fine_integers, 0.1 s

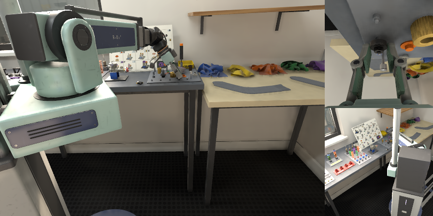R 570 284 885, 46 -26 -85, 48 88 0, 27. Base. Camera 68 -543 1161, 39 81 -44, 89 -45 -5
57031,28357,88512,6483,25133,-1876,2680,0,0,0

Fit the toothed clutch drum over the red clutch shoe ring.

56374,29004,90912,6666,25790,-1628,129,-1,0,0
